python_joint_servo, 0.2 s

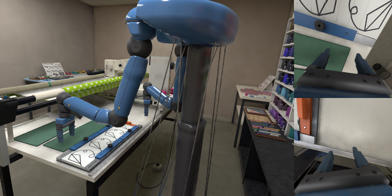R joints 9 -6 117 1 -111 131, 384 -259 932, 0 1 -100, 65 -76 -1, 60. L joints 24 10 99 0 -108 -3, 457 382 932, 0 0 -100, -36 93 0, 80. Torso joints 777. Base. Camera -460 854 1422, 58 -77 -25, -79 -61 5
right.servo_j([0.149, -0.108, 2.046, 0.012, -1.937, 2.287])
right.gripper.move(0.060)
left.servo_j([0.416, 0.173, 1.720, 0.001, -1.889, -0.052])
left.gripper.move(0.080)
torso.move(0.777)
base.move(0.000, 0.000, 0.000)

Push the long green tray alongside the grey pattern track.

right.servo_j([0.217, -0.122, 2.062, 0.002, -1.941, 2.293])
left.servo_j([0.436, 0.119, 1.790, -0.006, -1.910, -0.049])
